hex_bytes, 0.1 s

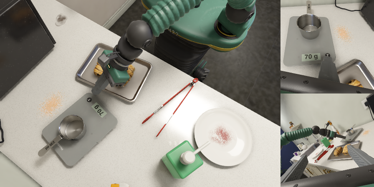R -146 481 726, 26 7 -96, -90 38 -21, 110. L -142 618 276, -57 77 -29, -46 0 89, 0. Camera 1598, 1 92 39, 100 -2 0

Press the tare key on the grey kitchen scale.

8008008008008008000008317FF889800800800FFF
